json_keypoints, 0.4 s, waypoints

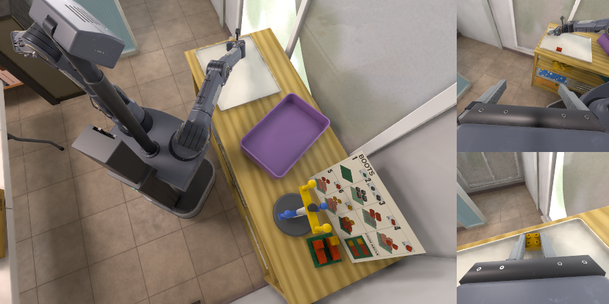R 832 -35 25, 70 47 -53, 56 -83 0, 30. L 218 424 317, 71 -34 -62, -43 -90 0, 110. Base. Camera -247 -487 1156, 33 13 -94, 43 -90 2
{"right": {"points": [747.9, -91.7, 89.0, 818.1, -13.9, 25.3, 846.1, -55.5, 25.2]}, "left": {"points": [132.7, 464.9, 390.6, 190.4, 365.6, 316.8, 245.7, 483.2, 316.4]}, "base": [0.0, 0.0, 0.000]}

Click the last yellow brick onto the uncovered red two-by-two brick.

{"right": {"points": [747.4, -91.9, 110.8, 826.0, -26.6, 47.1, 837.3, -43.3, 47.1]}, "left": {"points": [132.8, 465.0, 390.5, 190.5, 365.8, 316.7, 245.9, 483.4, 316.3]}}
